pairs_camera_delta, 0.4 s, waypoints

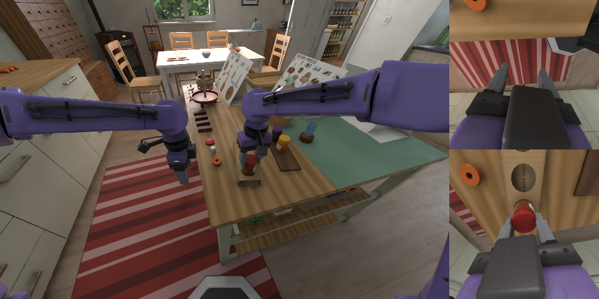R 91 39 530, 1 72 69, 97 -16 16, 47. L -130 75 502, 0 72 69, 5 69 -72, 64. Base. Camera 1280, 0 -72 -69

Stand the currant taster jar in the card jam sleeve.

R: position x=+0 y=+7 z=+7 rotation rx=+0.1 ry=+0.0 rz=+0.0 grip=-5 | L: position x=+0 y=+0 z=+0
